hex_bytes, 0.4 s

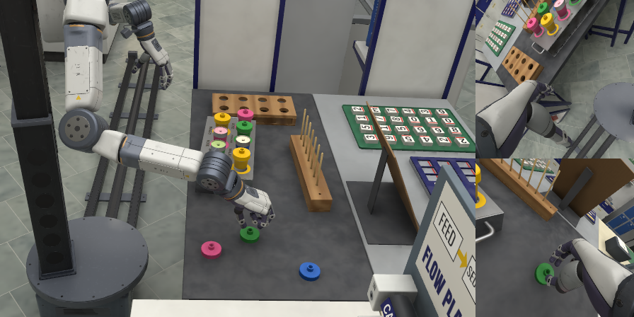R 101 906 1021, 2 100 4, 97 -3 22, 26, tips 15 27 124, 23 68 125, 6 67 125, -10 40 66, -21 39 59. L -239 823 1630, -28 96 10, -91 -29 28, 96, tips 15 12 123, 21 -106 124, 4 -106 125, -13 -107 122, -28 -104 102. Base. Camera 953, 4 57 82, 100 -7 0

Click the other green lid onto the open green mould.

7EB7E98E2800800800BA4800800800800800800800800800800800800800800800800800800800800800000800800800800800800800800800800800800800800800800800800
